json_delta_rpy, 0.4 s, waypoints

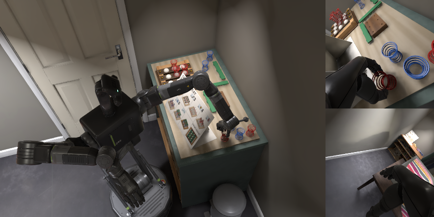R 399 -174 463, 0 0 -100, 100 0 0, 96, tips 15 -12 123, 21 106 124, 4 106 125, -13 107 122, -28 104 102. L 367 546 84, 18 -9 -98, 85 -48 20, 42, tips 15 -19 124, 24 -76 125, 6 -76 125, -10 -40 63, -21 -39 57. Base. Camera 871 -322 1607, -49 37 -79, 68 73 -8

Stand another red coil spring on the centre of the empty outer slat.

{"right": {"position": {"x": -0.6, "y": -0.3, "z": 0.1}, "rotation": {"roll": -0.1, "pitch": -0.1, "yaw": 0.0}}, "left": {"position": {"x": -2.3, "y": 0.6, "z": 36.0}, "rotation": {"roll": -0.4, "pitch": 0.2, "yaw": -0.5}, "grip": 0.28, "thumb": {"thumb_x": 0.6, "thumb_y": -11.5, "thumb_z": -1.5}, "index": {"index_x": -1.0, "index_y": 7.8, "index_z": -1.0}, "middle": {"middle_x": 0.0, "middle_y": 7.8, "middle_z": -1.3}, "ring": {"ring_x": 0.0, "ring_y": 0.0, "ring_z": -3.5}, "little": {"little_x": 0.5, "little_y": -0.9, "little_z": -3.0}}, "base": {"forward": -0.2, "left": 0.1, "turn_left": 0.0}}
